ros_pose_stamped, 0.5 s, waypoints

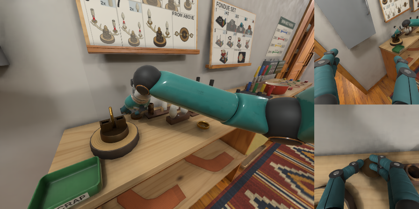R 593 -152 852, 71 0 -70, 0 -100 -1, 12, tips 0 -15 145, 12 14 146, -12 14 146. L 169 443 1155, 88 -43 -20, -48 -78 -41, 126, tips 0 75 145, 12 -74 147, -12 -74 147. Base. Head -29 25. Camera 188 -45 1070, 79 -45 -42, -49 -87 0
right_pose: {position: {x: 0.5932, y: -0.1521, z: 0.8516}, orientation: {x: -0.923, y: 0.003, z: -0.385, w: 0.003}}
right_gripper: {position: 0.0122}
right_thumb: {thumb_x: 0.0000, thumb_y: -0.0152, thumb_z: 0.1453}
right_index: {index_x: 0.0115, index_y: 0.0144, index_z: 0.1462}
right_middle: {middle_x: -0.0115, middle_y: 0.0138, middle_z: 0.1460}
left_pose: {position: {x: 0.1690, y: 0.4428, z: 1.1549}, orientation: {x: 0.701, y: -0.332, z: 0.631, w: 0.008}}
left_gripper: {position: 0.1261}
left_thumb: {thumb_x: 0.0000, thumb_y: 0.0751, thumb_z: 0.1455}
left_index: {index_x: 0.0115, index_y: -0.0741, index_z: 0.1465}
left_middle: {middle_x: -0.0115, middle_y: -0.0741, middle_z: 0.1465}
base: {forward: 0.0000, left: 0.0000, turn_left: 0.000}
head: {pan: -0.513, tilt: 0.431}

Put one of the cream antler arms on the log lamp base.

right_pose: {position: {x: 0.5885, y: -0.1525, z: 0.8506}, orientation: {x: -0.923, y: 0.003, z: -0.386, w: 0.003}}
right_gripper: {position: 0.0131}
right_thumb: {thumb_x: 0.0000, thumb_y: -0.0154, thumb_z: 0.1451}
right_index: {index_x: 0.0115, index_y: 0.0145, index_z: 0.1461}
right_middle: {middle_x: -0.0115, middle_y: 0.0157, middle_z: 0.1471}
left_pose: {position: {x: 0.1689, y: 0.4428, z: 1.1553}, orientation: {x: 0.701, y: -0.332, z: 0.631, w: 0.008}}
base: {forward: 0.0000, left: -0.0002, turn_left: 0.000}
